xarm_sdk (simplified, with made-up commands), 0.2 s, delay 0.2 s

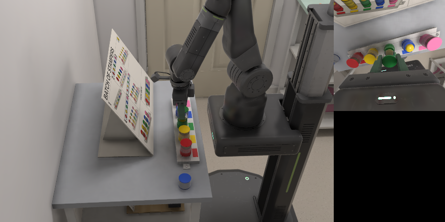R 278 -1 93, -9 1 -100, -17 -99 0, 39. Base. Camera 385 1047 1013, -4 -75 -66, -100 5 0
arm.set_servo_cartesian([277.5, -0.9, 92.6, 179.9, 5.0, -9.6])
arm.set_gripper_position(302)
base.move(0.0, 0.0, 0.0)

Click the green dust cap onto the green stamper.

arm.set_servo_cartesian([278.6, -2.5, 76.3, 179.8, 5.1, -20.6])
arm.set_gripper_position(4)
base.move(-0.1, 0.2, 0.0)
